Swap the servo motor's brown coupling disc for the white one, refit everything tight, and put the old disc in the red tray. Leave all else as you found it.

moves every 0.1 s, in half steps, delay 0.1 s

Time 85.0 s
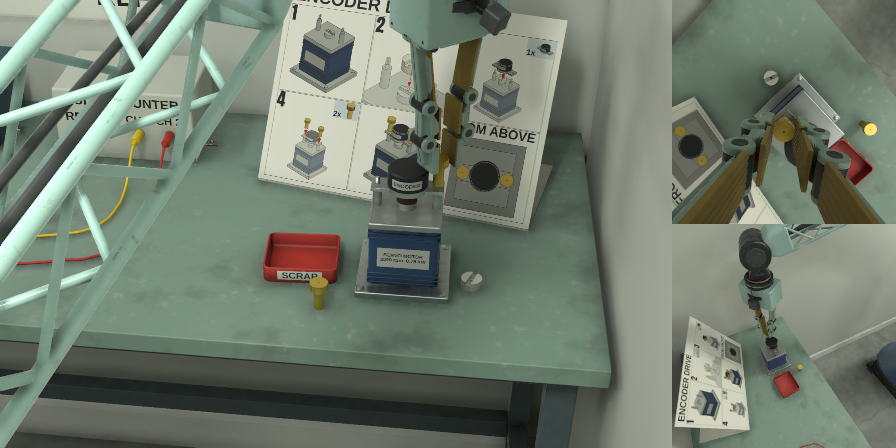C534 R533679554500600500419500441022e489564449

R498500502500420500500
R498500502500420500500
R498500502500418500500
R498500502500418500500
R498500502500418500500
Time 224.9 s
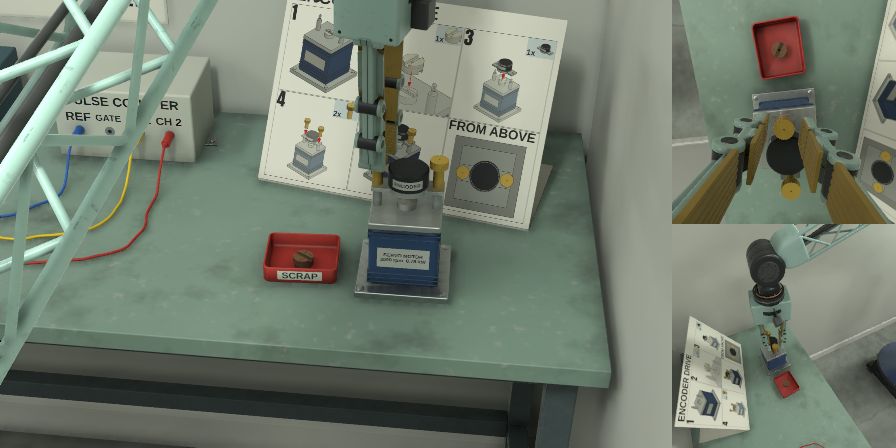C534 R514679557500600500536500593036e478557451

hold
hold
R500500500500504500463
R500500500500510500500
R500500500500530500500
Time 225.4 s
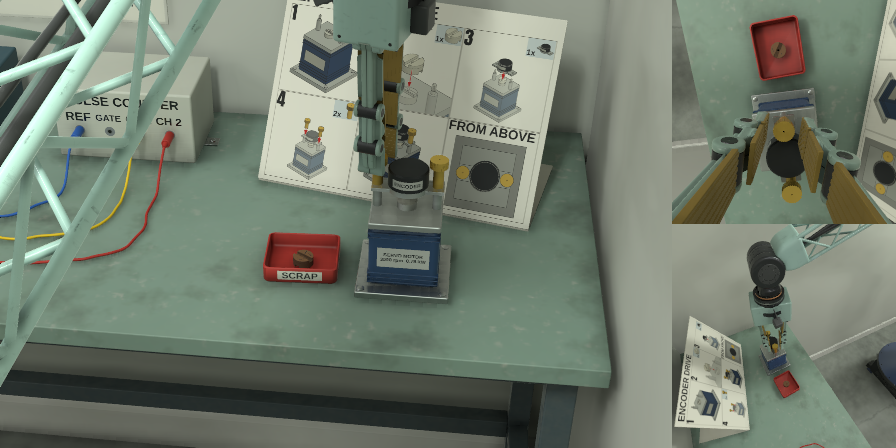C534 R514680557500600500538500592036e478557451

R500500500500552500500
R500500500500562500500
R500500500500564500500
R500500500500566500500
R500500500500562500500
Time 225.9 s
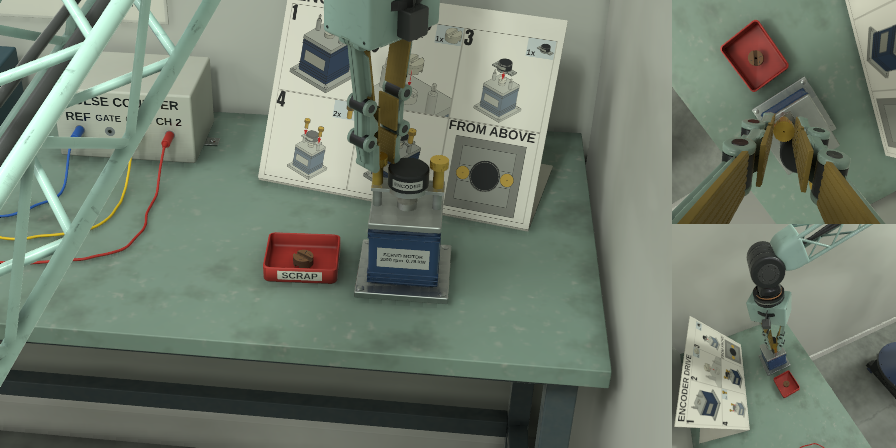C534 R514680557500600500577500563022e478557451

R500500500500538500500
R500500500500514500500
hold
hold
R500500500500530500500
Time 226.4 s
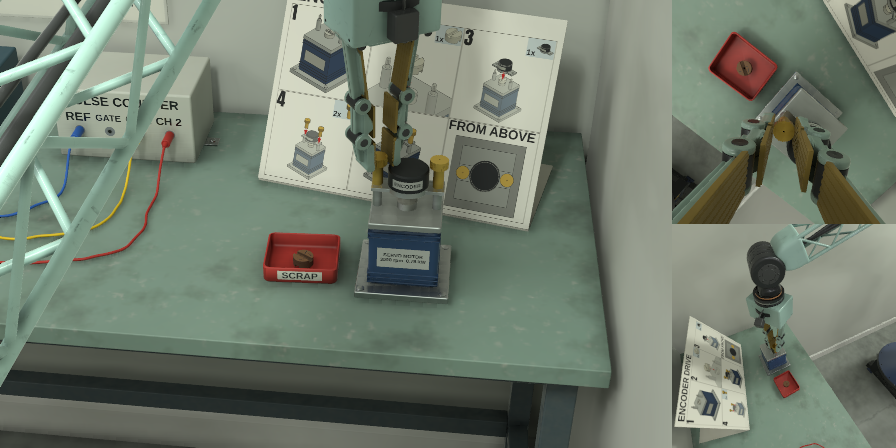C534 R514680557500600500590500544022e478557451

R500500500500560500500
R500500500500570500500
R500500500500566500500
R500500500500544500500
hold
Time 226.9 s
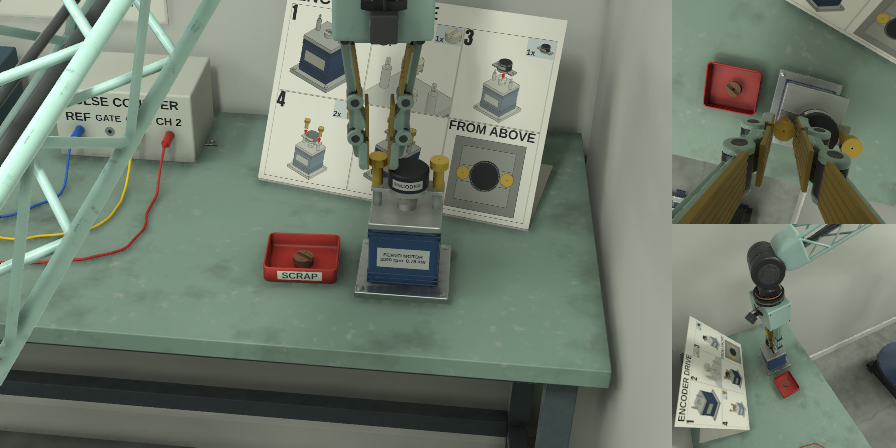C534 R514680557500600500600500496023e478557451

hold
hold
R500498500500502500540
R500498500500502500540
R500498500500500500540
R500500500500500500540
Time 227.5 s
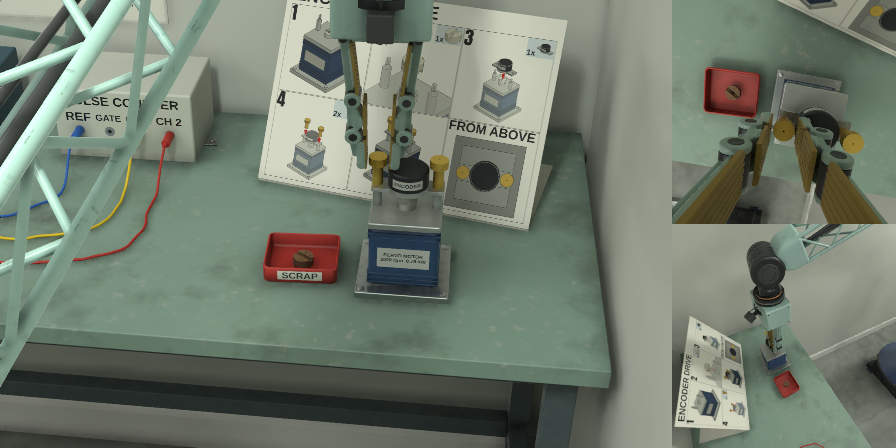C534 R514680557500600500600500493034e478557451

R500502500500500500536
R500500500
hold
hold
hold
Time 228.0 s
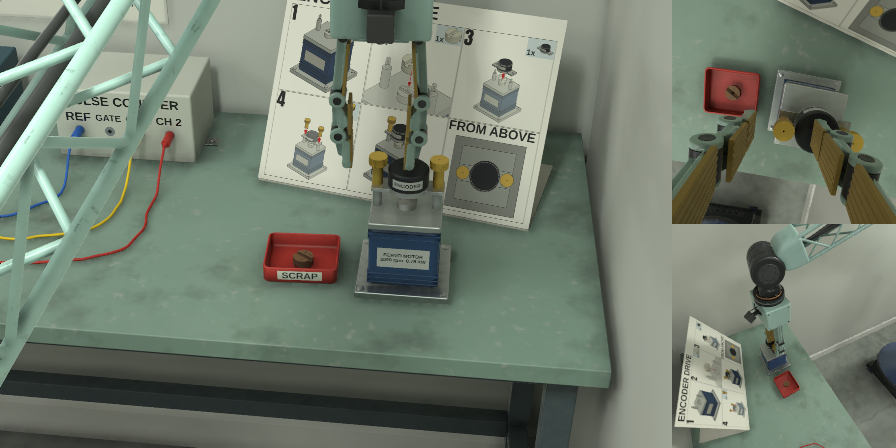C534 R514680557500600500600500493070e478557451

hold
R500488500
R500466500502498500500
R499446492507492497500
R498438477511482496500
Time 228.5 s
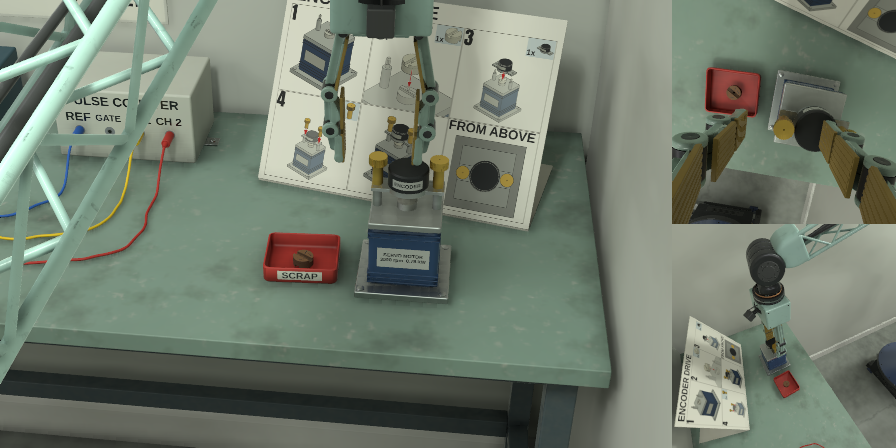C534 R514677557500600500600500494084e478555450

R494438462513476494500
R494444450514474492500
R494450442514474490500
R493454434514472490500
R495456426514472490500
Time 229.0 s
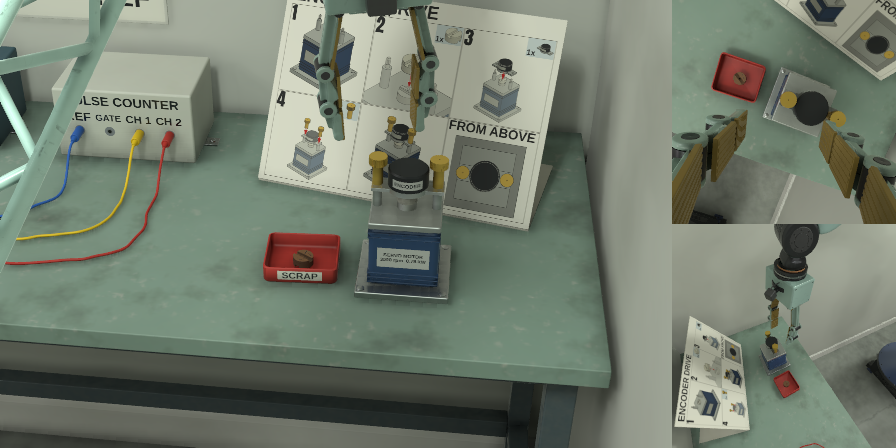C534 R512662547505599514599493514084e474524436

R494458418512470488500
R493460413511470486500
R491466423508474487500
R492474440506480491500
R496486465501488496500
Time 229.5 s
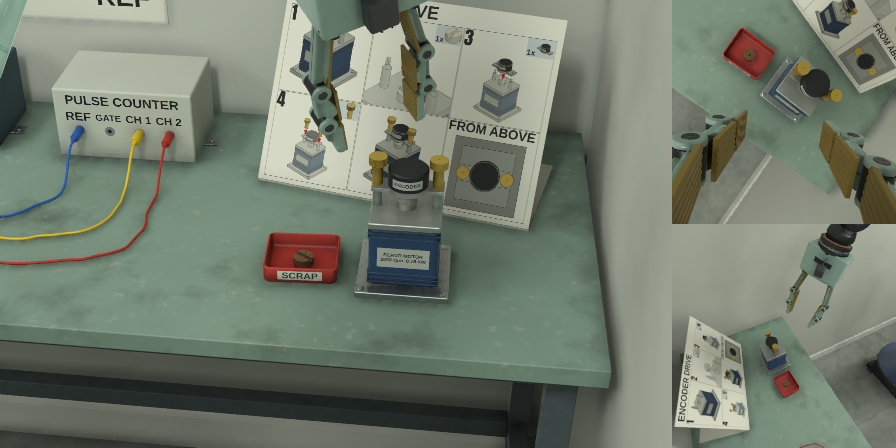C534 R511651525512594531590477538084e470496414

R498496486
hold
hold
hold
hold
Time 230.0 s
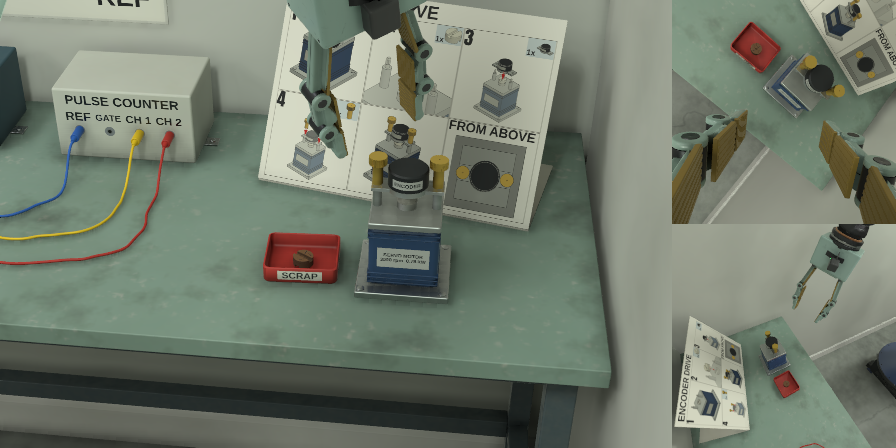C534 R510649521512594532587474542084e469492410

hold
hold
hold
hold
hold
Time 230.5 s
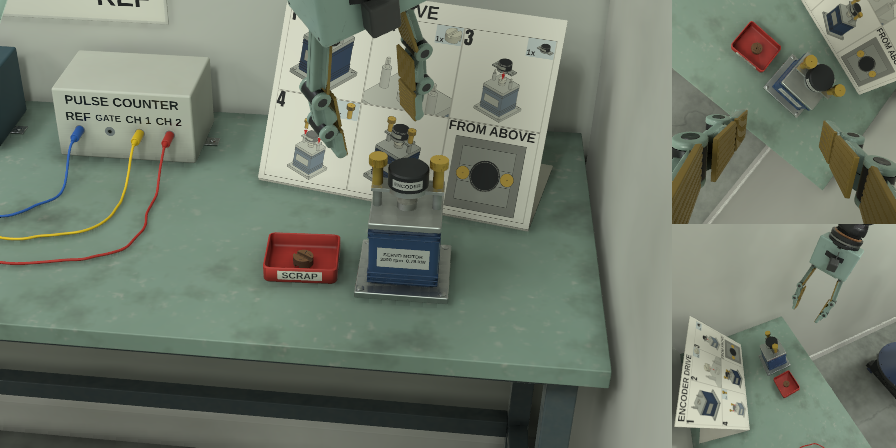C534 R510649521512594532587475542084e469492411

hold
hold
hold
hold
hold
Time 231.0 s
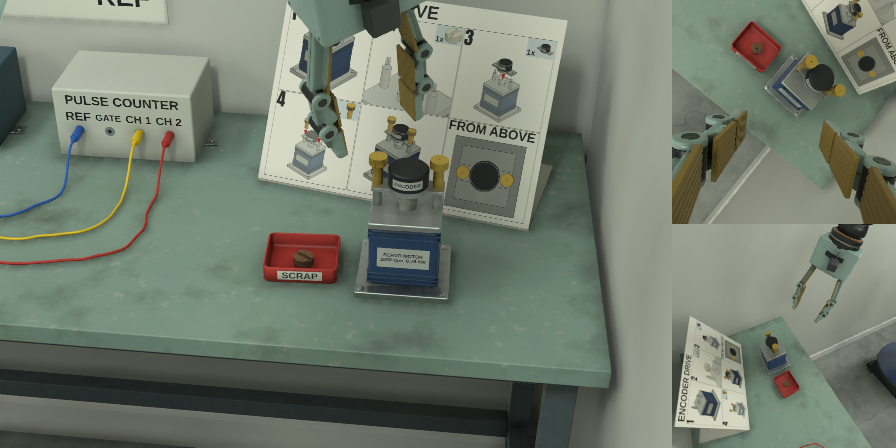C534 R510649521512594532587475542084e469492411

done
